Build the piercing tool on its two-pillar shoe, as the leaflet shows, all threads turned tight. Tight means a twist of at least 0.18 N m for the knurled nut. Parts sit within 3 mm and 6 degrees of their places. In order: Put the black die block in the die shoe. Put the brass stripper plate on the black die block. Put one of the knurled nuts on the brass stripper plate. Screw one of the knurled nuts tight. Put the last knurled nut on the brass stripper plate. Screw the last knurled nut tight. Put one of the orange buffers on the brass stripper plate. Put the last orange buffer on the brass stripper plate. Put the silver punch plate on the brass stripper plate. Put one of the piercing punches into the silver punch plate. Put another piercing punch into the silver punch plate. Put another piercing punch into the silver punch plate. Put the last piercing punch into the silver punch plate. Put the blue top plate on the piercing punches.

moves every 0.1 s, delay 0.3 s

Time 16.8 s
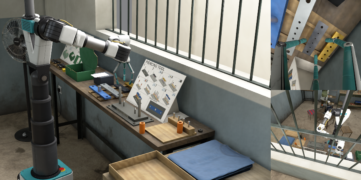C520 R481706878500600501588499548080t500454700i540523700m460523699e477630785

R498520501
R498516500
R498510500
R498505500
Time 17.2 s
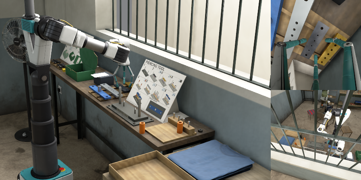C520 R480714879500600499588500548080t500454700i540523700m460523699e475633787

hold
R499499500
hold
hold
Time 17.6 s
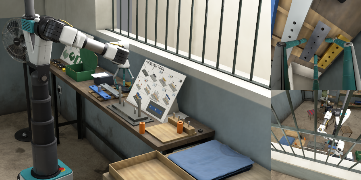C520 R480717878500600499588500548080t500454700i540523699m460523699e474635787

Rt500506500i495497500m505498500
R499499500t500511500i490494500m510495500
Rt500512500i490494500m510494500
Rt500499500i490494500m510494500
Rt500505499i496498499m504498499
Rt500521495i479487493m521488494
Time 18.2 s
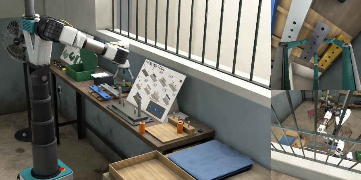C520 R480717878500600499588500548062t500460700i531518700m468518699e474635787

Rt500539488i463478484m536478485
Rt500546484i459473479m540473480
R499499501t500547483i475472485m525472485
Rt500547484i486468489m515469489
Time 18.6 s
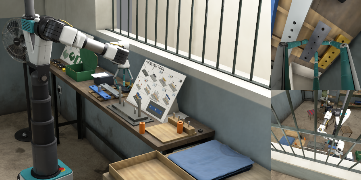C520 R480717878500600499588500548040t500462699i514515696m486515696e474635787

R499499501t500545486i491468492m511469491
Rt500543487i494468493m507469493
R498500500t500541488i499469494m503470494
Rt500539489i504471496m498472495
Rt500537490i508472497m494473497
Rt500536491i508474498m493474497
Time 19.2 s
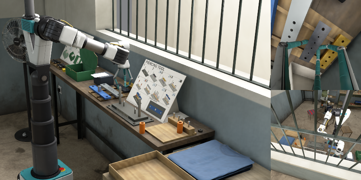C520 R481717879500600500588500548033t500462699i505514694m493514695e474635787

R498497500t500535491i508474498
R498491500i508475498m493475497
R497482498
R496471496i508476498m493477498
R497460488m494477497e511482485
R497452475i507476497m494476497e514479474
R501451461e515479461
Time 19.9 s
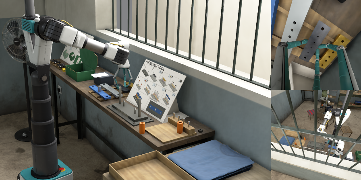C520 R480715878500600500588500548033t500460699i507513695m492512695e475633786

R506454450500499501500e514479451
R512461444e512479446
R518467441t500535492i487485492m513485493
R521471440499499501500
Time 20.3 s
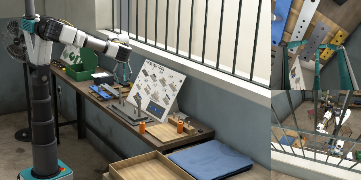C520 R480700870501600500588499548034t500460699i508512696m491512696e480627775

R523475440
R523478440t500531493i493482494m508482494
R524482439t500527494i497484496m504484496
R523485438499499500500t500524495i501485497m500486497
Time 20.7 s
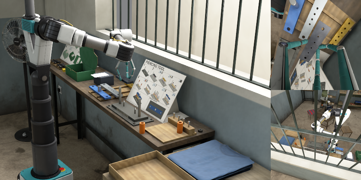C520 R487690849500600501587499549034t500462699i505515695m493515695e482621755

R522489437t500522495i502486498m499487498e488482444
R520493436t500522496m499486498e484481442
R517498434t500525495i497484497m502485497e481481444
R512504434499499501500t500527494i495483496m504483496
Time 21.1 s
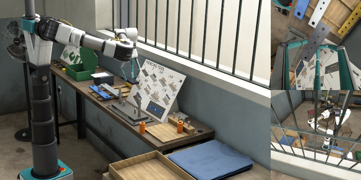C520 R495686828500600500587500550035t500462699i507515695m492515695e479615735

R505510434
R497517438t500527494i497484496
R489523442t500526494i498484497m503485497
R482526452
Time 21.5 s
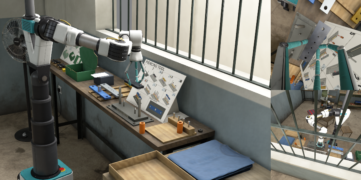C520 R501687806500600500586500550034t500462700i506514695m492514695e471610716

R478526463i499484497m502485497
R480523476
R486520487
R492514495
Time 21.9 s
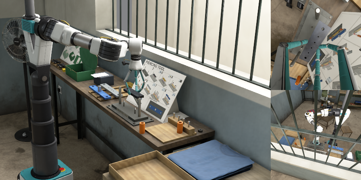C520 R498696787500600500586500551034t500461700i507514695m492514695e463605703

hold
hold
Ri499484497m501484497
hold
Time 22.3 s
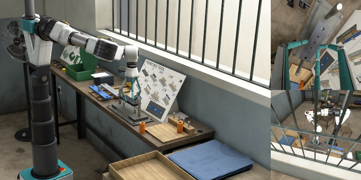C520 R494703782500600500586501551034t500461700i507514695m492514695e461605701

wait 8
R498498501501499500500t500527494i500484497m500484497
R498500501
R498503500
R498503500500500501500
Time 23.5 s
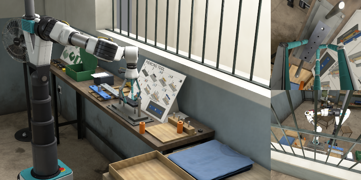C520 R494704782500600500586501551034t500461700i507514695m492514695e461605701

R498504500
R498503501
R498503500500500500500i501484498
R498502500
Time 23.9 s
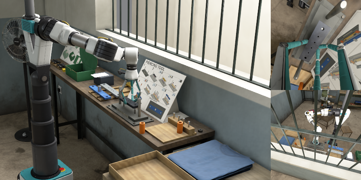C520 R494706782499600501586500552034t500461700i507514695m492514695e461606701

hold
hold
Rt500526494i501484498m499484498
Ri502484498
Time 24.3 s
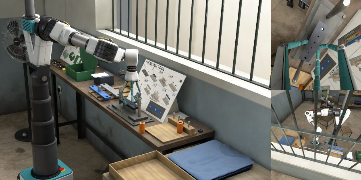C520 R494708782499600501586500551035t500461700i507514696m492514695e461606701

Rm498484498
hold
hold
R498496500500501500500
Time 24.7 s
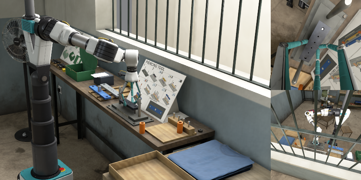C520 R494708782499600501586500552035t500461700i507514696m492514696e461606701

hold
R498497500
R498498501
R499499501
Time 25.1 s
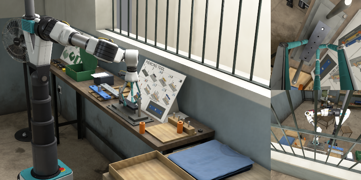C520 R494708782499600501586500551035t500461700i507514696m492514696e461606701

hold
R498499500
R498500500
R498503500
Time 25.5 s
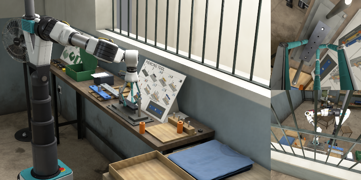C520 R494709782499600501586500551035t500461700i507514696m492514696e461607701

R498496500
hold
hold
hold
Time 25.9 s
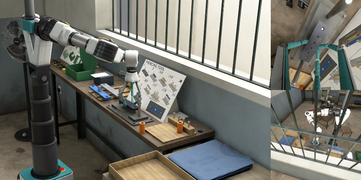C520 R494709782499600501586500551034t500461700i507514695m492514695e461607701

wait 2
Rt500528494i502483498m499483498
R499497499
hold
R499497498
R499497499t500527494i503484498m497484498
hold
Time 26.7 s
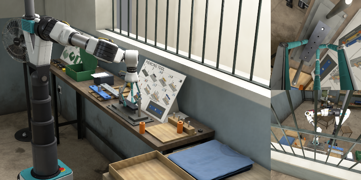C520 R494709782499600501586500551035t500461700i507514696m492514696e461607701

Rt500525495i504485499m495485499
R498497501
hold
R498497502500499500500
Ri505486499m495485499
Rt500525495m494485499
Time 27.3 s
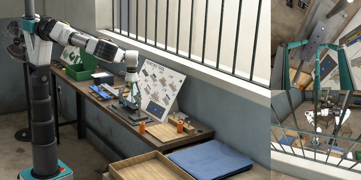C520 R494709782499600501586500551035t500461700i508514696m491514696e461607701

Rm495486499
Ri505486499
Rt500525494i504485498m497485498
Rt500526494i502484498m499484497
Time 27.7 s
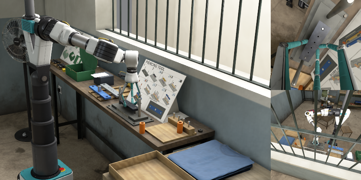C520 R494709782499600501586500551036t500461700i509514696m490514696e461607701

R498497500t500527494
R498500500t500529493i499483496m501483496
R498502500i498482496m502482496
R498503500
R498503501t500530492m502482496
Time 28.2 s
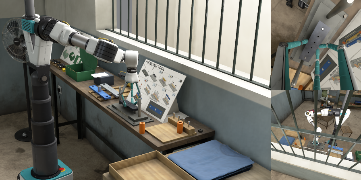C520 R494709782499600501586500551035t500461700i509514696m490514696e461607701

R498503500t500531492i498482496m503482496
R498503500
R498503500
R498503500
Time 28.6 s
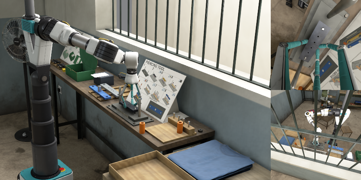C520 R494712782499600501586500551035t500461700i508514696m491514696e461608702

R498503500
R498502500
hold
hold
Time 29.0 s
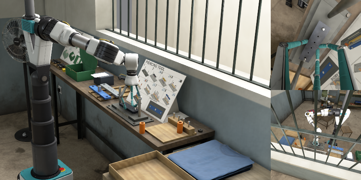C520 R494714782499600501586500551035t500461700i508514696m491514696e461609702

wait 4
R498497500
hold
hold
R498499499t500516497i498493498m503493498
Rt500501500i500500501m500500501
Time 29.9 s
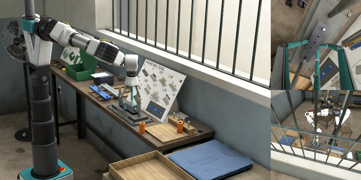C520 R494715782499600501586500551035t500461700i508514696m491514696e462609702

Rt500499500i501500500m499500500
Rt500498500i502500500m498500500
Rt500498500i503500500m497500500
Rt500498500i503500500m496500500
Rt500493500i517504502m483504502
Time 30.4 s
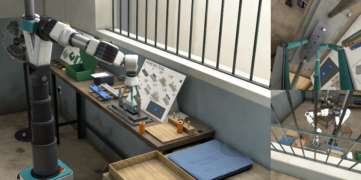C520 R494715782499600501586500551038t500459700i509516696m491516696e462609702

Rt500488500i531510503m469510503
Rt500491499i531509502m471509502
R499499501t500497500i515504501m486504501
Rt500502500i502499500m498499500
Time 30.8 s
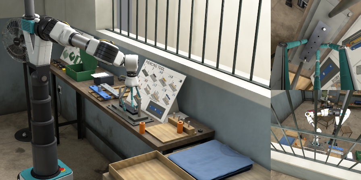C520 R494715782499600501586500551055t500453700i520518697m479518697e462609702

Rt500504501m502498501
Rt500504500
Rt500504500
hold
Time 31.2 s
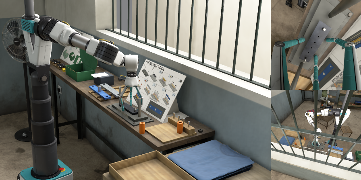C520 R494715782499600501586500551086t500449700i541524699m458524699e462609702

hold
R498494500m502499501
R498484500
R496470504500500499500m502499500
R493458511501500496500m500500499
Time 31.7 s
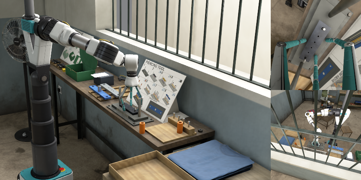C520 R494715782499600501586500551082t500453700i541524699m459524700e462609702

R486452521501500494500
R479451529501501494500
R473454538501501495500
R470459544
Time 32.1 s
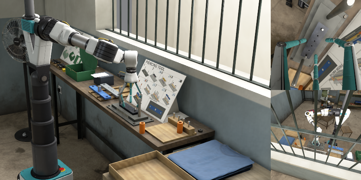C520 R493706784502600502586498551080t500453700i541524699m461523700e461606701

R469466549
R471472554501501501500e525515539
R475479558502501500500e526515545
R479485561504501497500
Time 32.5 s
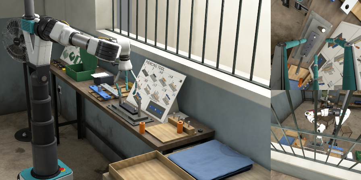C520 R485691797507600503586492551080t500453700i541524699m460523699e466609707

R485492563506500494500
R491497564508500492500
R497501564510501491500
R503505563511501491500
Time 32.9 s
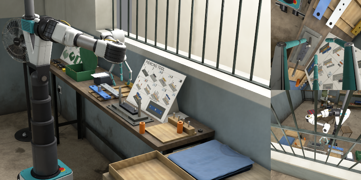C520 R477684817509599505586490549080t500453700i541524699m460523699e474615724

R508507563510500492500
R513509562507500496500
R518511563503500500500
R522513563497500505500e506506560
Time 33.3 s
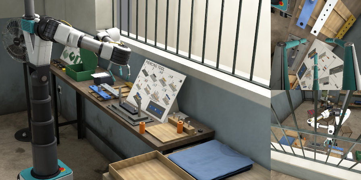C520 R478685839518597516585476547080t500453700i541524699m460523699e478623740

R525514562493500508500
R527516561491500510500
R528519559490500510500
R528523557490500510500
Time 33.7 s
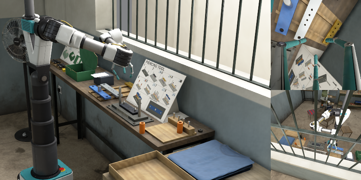C520 R484689861517597517585477547080t500453700i541524699m460523699e480627761

R526528550492501508500
R522532540494501505500
R516533527496500502500
R509529514
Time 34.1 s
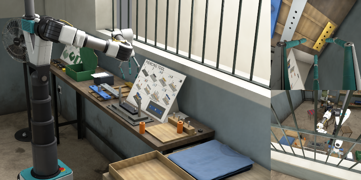C520 R494697880504600505587494549080t500453700i541524699m460523699e477627789

R503522505500500500500
hold
hold
hold
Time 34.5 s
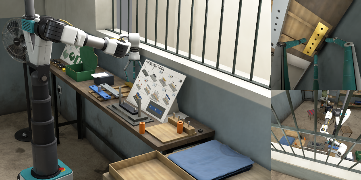C520 R499708889500600499587501548080t500453700i541524699m460523699e472629801

hold
R499499500500500499500
hold
hold
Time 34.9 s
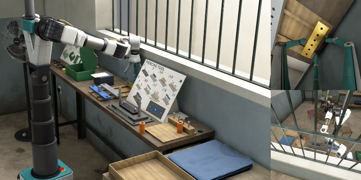C520 R499710889500600500588500548080t500453700i541524699m460523699e472630800

hold
R498506500e499499502
R499513500
R499517500
R499517500
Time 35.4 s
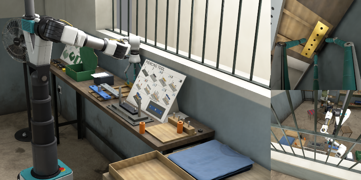C520 R499710889500600500588500548080t500453700i541524699m460523699e472630800

R499511500500500500500
hold
R498500500
hold
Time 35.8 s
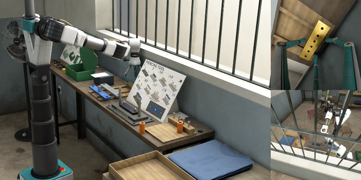C520 R499716889500600500588500548080t500453700i541524699m460523699e471631802

hold
hold
Rt500506500i495497501m505497500
Rt500511500i490494501m510495500
Rt500512500i490494500m510494500
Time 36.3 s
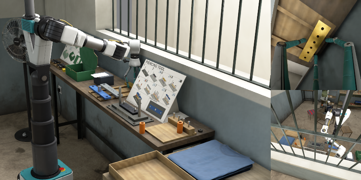C520 R499717889500600500588500548080t500453700i541524699m460523699e470631802

R499499500t500500499i489494500m510494500
Rt500505499i495497499m504497499
Rt500521495i479487493m522487493
Rt500539489i464477484m537477484
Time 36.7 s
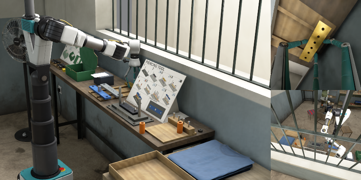C520 R499717889500600500588500548059t500461700i530518700m470518700e470631801

Rt500545484i460473480m541472480
Rt500546484i474472486m525472486
R499499500t500548485i473472484m526473484
Rt500545486i476474486m524474486
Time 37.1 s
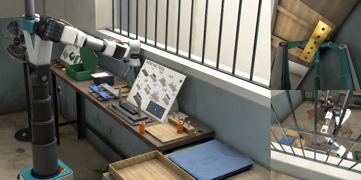C520 R499717889500600500588500548033t500463699i506515693m495515693e470632802

Rt500543487i478475487m521475487
Rt500539489i482477489m517477490
Rt500537490i485478491m514478491
Rt500535491i488480493m511480493
Rt500533492i489481494m510480494
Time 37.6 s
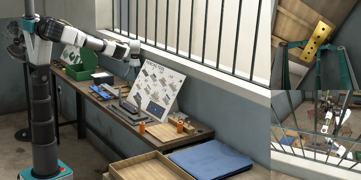C520 R499717889500600500588500548034t500463699i505516694m496516694e470632802

R499496500t500532492i490481494m509481494
R499490500i491482494m508481494
R497481499t500531493m508482495
R493470497t500530494i492482495m507482495
R483462491
R473456481t500528493i493483495m506483495
R466456469t500526494i496485497m503485497e517491461
R465459458t500524495i499486498m500486498e517492453
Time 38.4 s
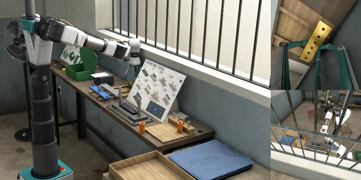C520 R498712888500600500588500548034t500463699i505516695m495516694e473630798

R470464448t500523495i500487498m499487498e516491447
R478468442499499501500t500521496i501488498m498488499e514491444
R489471438t500520496e511490441
R499474436e508488439
